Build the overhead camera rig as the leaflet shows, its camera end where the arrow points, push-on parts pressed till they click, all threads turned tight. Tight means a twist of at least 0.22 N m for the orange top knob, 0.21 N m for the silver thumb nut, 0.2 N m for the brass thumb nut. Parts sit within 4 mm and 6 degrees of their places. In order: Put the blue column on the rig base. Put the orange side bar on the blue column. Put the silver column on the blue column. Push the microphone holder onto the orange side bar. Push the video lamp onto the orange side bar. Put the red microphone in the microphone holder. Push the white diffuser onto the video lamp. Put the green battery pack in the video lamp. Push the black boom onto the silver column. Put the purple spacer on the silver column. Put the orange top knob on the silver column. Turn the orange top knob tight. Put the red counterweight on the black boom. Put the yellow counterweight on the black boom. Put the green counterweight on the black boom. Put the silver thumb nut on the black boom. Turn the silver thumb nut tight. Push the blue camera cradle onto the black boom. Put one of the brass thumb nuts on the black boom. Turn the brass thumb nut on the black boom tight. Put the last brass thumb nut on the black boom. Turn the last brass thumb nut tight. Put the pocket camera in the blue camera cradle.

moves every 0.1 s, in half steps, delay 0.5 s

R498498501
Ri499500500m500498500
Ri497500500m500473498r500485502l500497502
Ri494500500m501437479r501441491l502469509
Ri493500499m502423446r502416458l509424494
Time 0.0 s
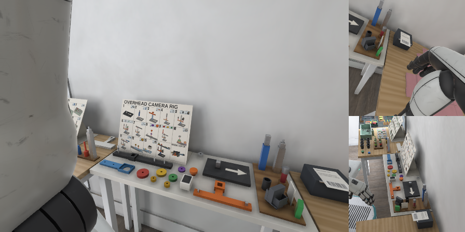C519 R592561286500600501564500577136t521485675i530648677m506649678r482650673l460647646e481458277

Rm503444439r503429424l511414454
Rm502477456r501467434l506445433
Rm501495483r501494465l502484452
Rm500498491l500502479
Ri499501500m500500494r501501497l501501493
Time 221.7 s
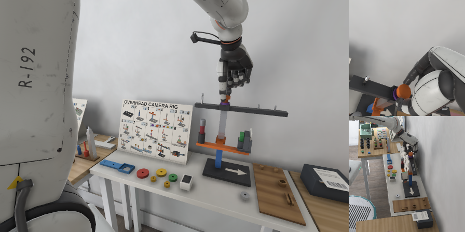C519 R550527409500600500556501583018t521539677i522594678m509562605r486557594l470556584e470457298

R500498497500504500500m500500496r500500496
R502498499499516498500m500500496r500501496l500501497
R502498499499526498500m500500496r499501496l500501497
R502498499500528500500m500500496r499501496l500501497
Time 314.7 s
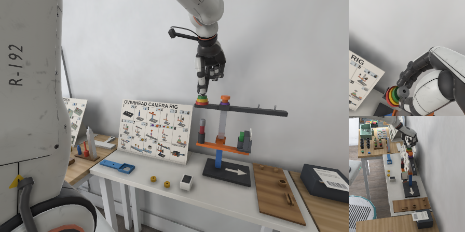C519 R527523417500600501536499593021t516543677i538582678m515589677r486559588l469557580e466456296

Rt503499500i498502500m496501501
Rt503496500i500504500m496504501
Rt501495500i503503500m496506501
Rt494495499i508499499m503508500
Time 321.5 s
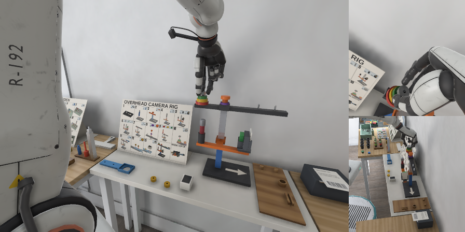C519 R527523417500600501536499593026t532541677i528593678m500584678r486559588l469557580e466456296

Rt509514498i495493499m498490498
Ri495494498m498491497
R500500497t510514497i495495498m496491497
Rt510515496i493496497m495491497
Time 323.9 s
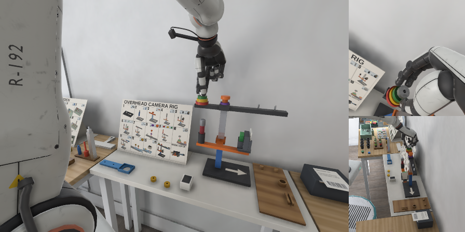C519 R527523417500600501536499593022t512543676i543580678m516592677r486559588l469557580e466456296

Rt510515496i492496497m493489497
Rt510516495i492496497m494488497
Rt509517495i493494497m495488497
Rt507517495i494493497m497488497
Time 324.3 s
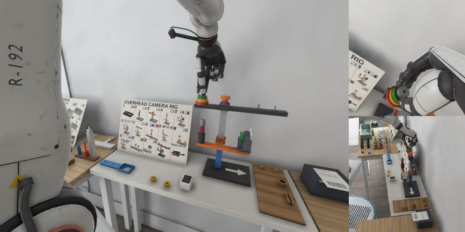C519 R527523417500600501536499593019t514545676i539580678m516589677r486559588l469557580e466456296

hold
Rt504499500i498503500m497500501
Rt503496500i500505500m496503501
Rt501496500i502504500m497505501
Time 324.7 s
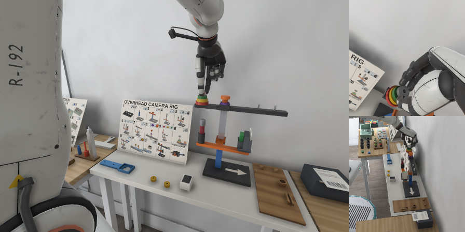C519 R528523417500600501536499593021t523544677i532587678m507585677r486559588l469557580e466456296

Rt493495500i508500500m503508500
Rt485497500i513494500m510510500
Rt481499500i514489500m515509500
Rt486502500i509490500m512505500
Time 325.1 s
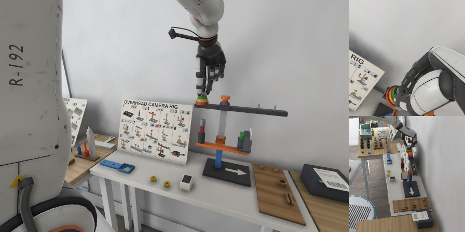C519 R528523417500600501536499593019t530544676i526589678m503580677r486559588l469557580e466456296

Rt495508499i502491499m507498499
Rt502515498i496491498m501492498
Rt505518497i493491498m498489498
Rt508514497i495494498m497489497
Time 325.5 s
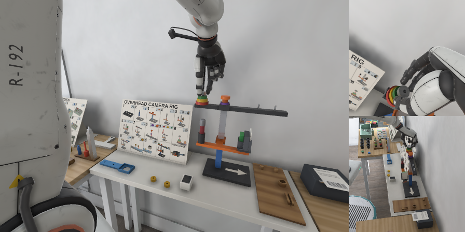C519 R527523417500600501536499593030t525539676i534591678m504589678r486559588l469557580e466456296

Rt509513497i495496498
Rt510513497i495496498m496490497
Rt510514496i494497498m495489497
Rt511515496i493497498m493488497
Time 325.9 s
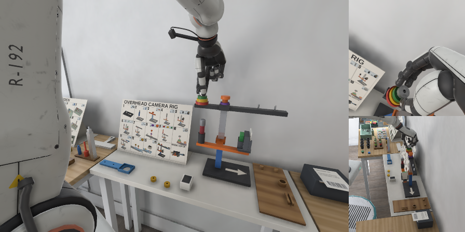C519 R527523417500600501536499593020t512544676i542579678m516591677r486559588l469557580e466456296

Rt511516495i492496497m493488496
Rt509517495i492495497m494487496
Rt507518495i493494497m496487497
Rt505518495
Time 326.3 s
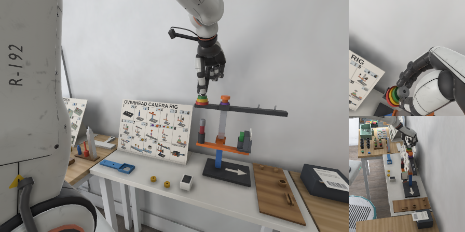C519 R527523417500600501536499593020t515544677i538581678m515590678r486559588l469557580e466456296

Rt504501499i498501499m497499500
Rt503497499i500504499m496503500
Rt502496500i502504500m496504501
R499498498t497496500i506501500m500506500
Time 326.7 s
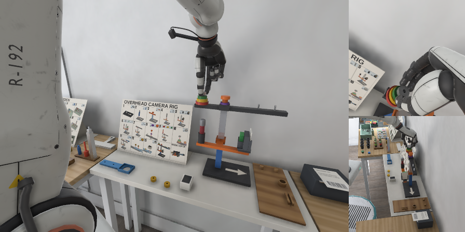C519 R528523417500600501536499593022t526543677i530588678m506584677r486559588l469557580e466456296

Rt488496500i511496500m507509500
Rt482498500i514491500m514510500
Rt482500500i512489500m515508500
Rt491505500i505491500m510501500
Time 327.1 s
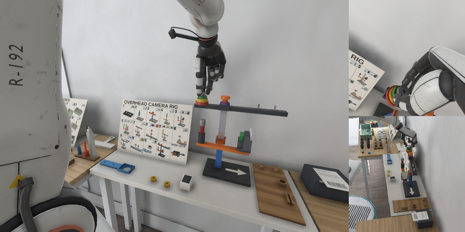C519 R528524417500600501536499593022t531543676i526591678m501581677r486559588l469557580e466456296

Rt499512499i498491499m503494499
Rt505518497i493490498m499489498
Rt509515497i494493498m497489497
Ri495494498
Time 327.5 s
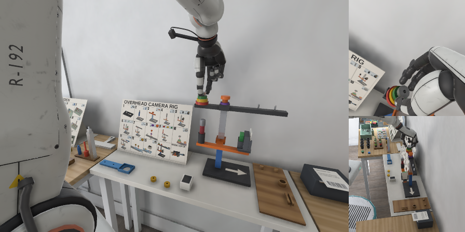C519 R527523418500600501536499593030t521538676i538589678m507591677r486559588l469557580e466456296

Rt510514497i495495498m496491497
Rt510515496i494496497m495490497
Rt511515496i493496497m494490497
Rt511516495i492495497m494489497
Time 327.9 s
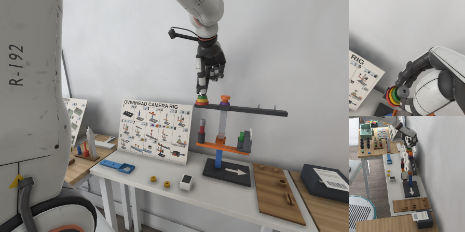C519 R527523417500600501536499593020t512544676i542580678m516591677r486559588l469557580e466456296

Rt509517495i492494497m494489497
Rt508517495i492493497m495489497
Rt506518495i494492497m497490497
Rt504501500i496500499m497499501
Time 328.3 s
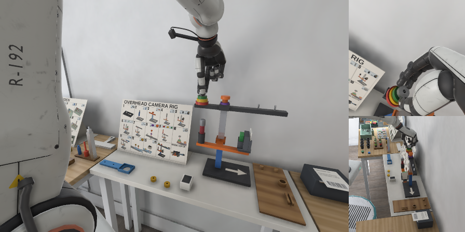C519 R528523417500600501536499593021t516543677i538583679m514588677r486559588l469557580e466456296

Rt503498500i499503499m496502501
Rt503496500i501504499m496504501
Rt499496500i504502500m498505501
Rt492495500i509498500m505508500
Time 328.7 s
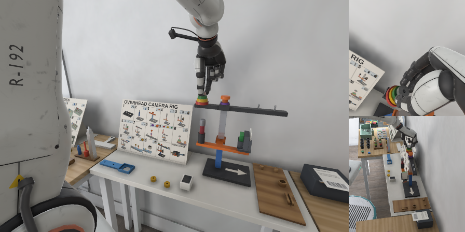C519 R528524417500600501536499593020t527544676i529589679m505582676r486559588l469557580e466456296

Rt484497500i514493500m512510500
Rt482500500i514489500m515509500
Rt487503500i508490500m511504500
Rt496509499i500491499m505497499
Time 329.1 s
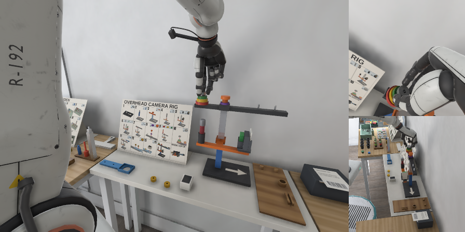C519 R527524417500600501536499593023t532543676i526592678m500582677r486559588l469557580e466456296

Rt503516497i494491498m500491498
Rt505518497i493491498m498489498
Rt508513498i495495499m498490498
Rt509513497i495495498m498491497
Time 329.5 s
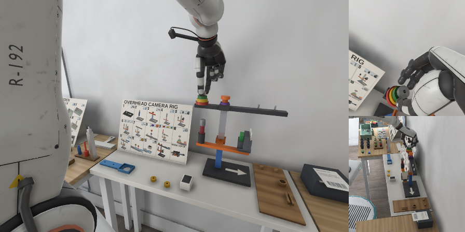C519 R527523418500600501536499593030t520538676i539589678m508591677r486559588l469557580e466456296

Rt510513497i495496498m496491497
Rt510514496i494496498m494490497
Rt511515495i493496497m493489497
Rt510516495i492496497m494489497
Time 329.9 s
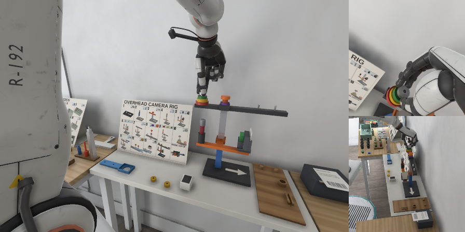C519 R527523417500600501536499593018t512545676i540579678m516589677r486559588l469557580e466456296

Rt509517495i492495497m495488497
Rt507517495i493494497m497489497
Rt505517495i495493497m498490497
Rt504500500i498502500m497500501
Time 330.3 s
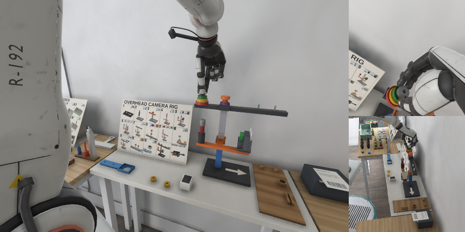C519 R528523417500600501536499593020t516544677i538582678m514588677r486559588l469557580e466456296

Rt504497500i500505500m496503501
Rt502496500i502504500m497504501
Rt495495500i506501500m501507500
Rt487496500i512495500m509509500
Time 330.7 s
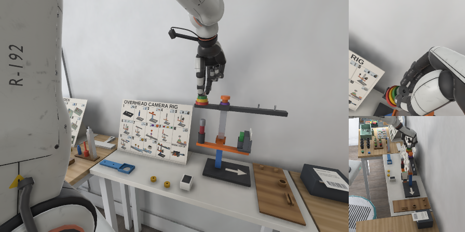C519 R528524417500600501536499593020t527544676i529588678m504581677r486559588l469557580e466456296

Rt481499500i514490500m514510500
Rt484502500i511489500m514506500
Rt492506499i503491499m508500499
Rt501513498i496491498m502493498
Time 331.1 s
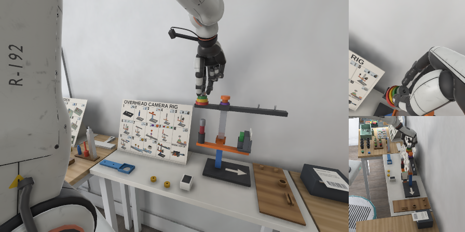C519 R527523417500600501536499593025t532542676i527593678m500583678r486559588l469557580e466456296

Rt505517497i493491498m498489498
Rt509514498i495494499m497489498
Ri496496498
R500500497t510513497i495496498m496490497
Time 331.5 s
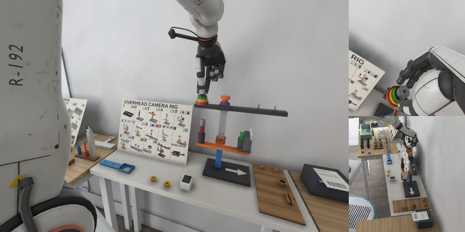C519 R527523418500600501536499593029t516539676i541586678m511593678r486559588l469557580e466456296

Rt510514496i494497497m495490496
Rt511515495i493497497m494489496
Rt511516495i493497497m494488496
Rt510517495i492496497m494487497
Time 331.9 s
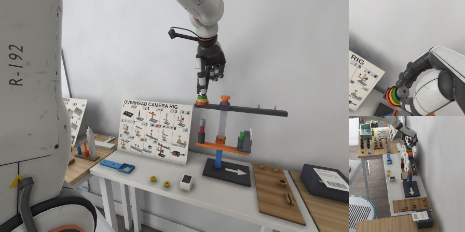C519 R527523418500600501536499593018t512545676i540579678m516590678r486559588l469557580e466456296

Rt508517495i493494497m495487497
Rt506518495i494493497m497488497
Rt504501500i497501500m497498500
Rt503498500i500504500m496502501
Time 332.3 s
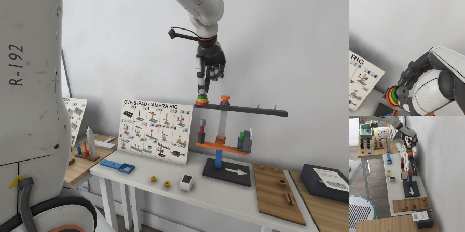C519 R528523417500600501536499593021t519543676i536584678m511588677r486559588l469557580e466456296

Rt503497500i501504500m497504501
Rt498496500i505502500m499505500
Rt490496500i510497500m506508500
Rt483498500i514492500m513510500
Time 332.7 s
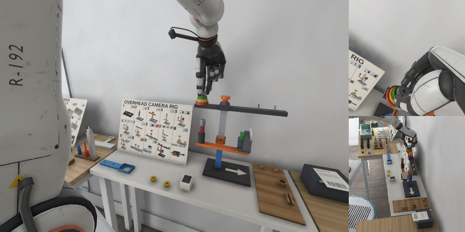C519 R528524417500600501536499593020t528543676i528589678m504582677r486559588l469557580e466456296

Rt482500500i513489500m515508500
Rt489504500i506491500m511502500
Rt498511499i499491499m504495499
Rt504517497i494491498m499490498
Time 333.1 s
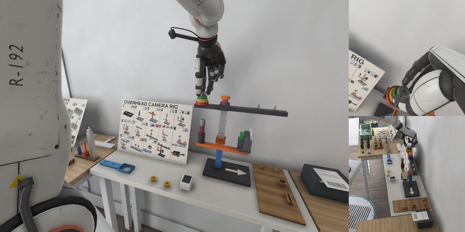C519 R527524417500600501536499593025t532541676i527593678m500583678r486559588l469557580e466456296

Rt505517497i494491498m498490498
Rt509514497i495495498m497490497
Rt510514497i495496498
Rt511514496i494497497m495490496
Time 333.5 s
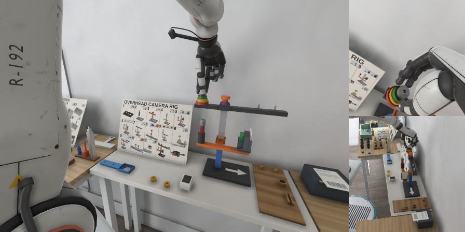C519 R527524418500600501536499593027t512540677i544583678m516594677r486559588l469557580e466456296

Rt511515496i493497498m494489497
Rt511516496i493496498m493488497
Rt511517495i493496497m494488497
Rt511518495i493495497m495487497
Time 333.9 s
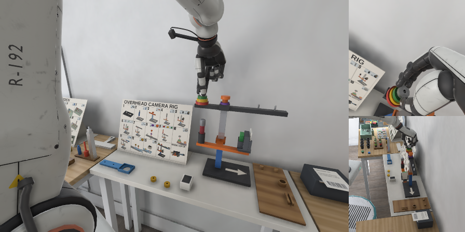C519 R527524418500600501536499593019t513544677i540579678m516590678r486559588l469557580e466456296

Ri493494497m496488497
Rt507518495m498489497
Rt504511497i498495498m498495498
Rt506502498i500501499m497500499
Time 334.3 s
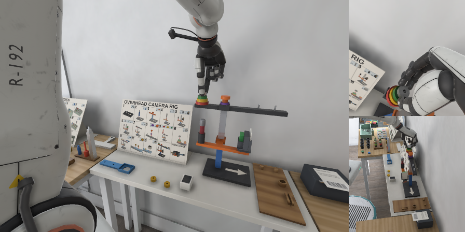C519 R527524417500600501536499593022t519543677i534585679m510587678r486559588l469557580e466456296

Rt508497499i501505500m496503500
Rt506497500i502504500
Rt499497500i505501500m501505500
Rt492497500i508498500m505506500
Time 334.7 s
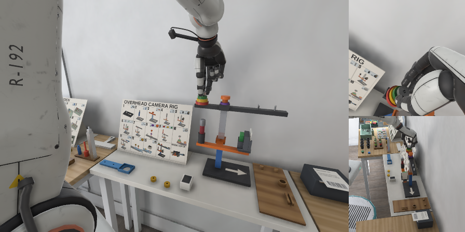C519 R528524417500600501536499593021t525543677i527589678m504582678r486559588l469557580e466456296

Rt491498500i508497500m506506500
Rt501500500i499501500m499499500
Rt499500500i498503500m501503500r500499502l500499501
Rt497500500i499504500m505506500r500498505l501498504
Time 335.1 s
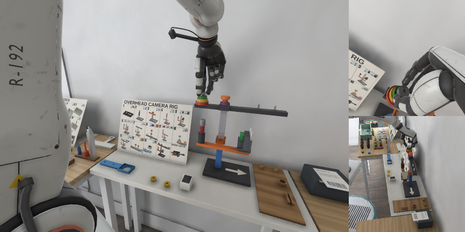C519 R528524417500600501536499593026t532541676i527593678m499583677r486559588l469557580e466456296

Rr500498505l501498504
Rt497504501i501497501m504497501l501499503
R500500497499500498500i500496500m501496500
Rt499505500i500495500m500496500
